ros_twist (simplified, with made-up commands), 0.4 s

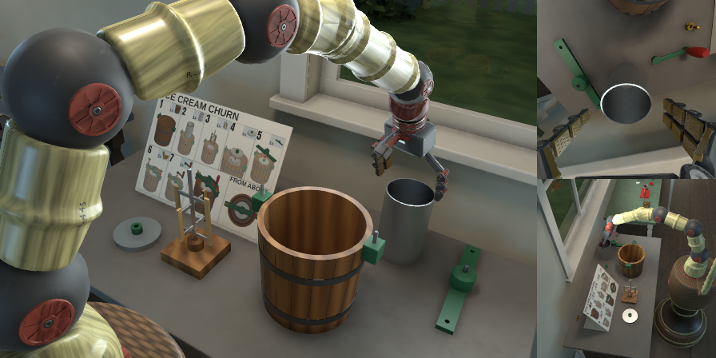R 772 -251 205, 29 -10 -95, 32 95 -1, 132. Base. Camera -152 -399 809, 72 40 -56, 49 -87 2

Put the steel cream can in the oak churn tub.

twist: {linear: {x: 0.024, y: -0.009, z: -0.081}, angular: {x: 0.02, y: 0.00, z: -0.02}}
gripper: {position: 0.132}
cmd_vel: {linear: {x: 0.000, y: 0.000}, angular: {z: 0.000}}
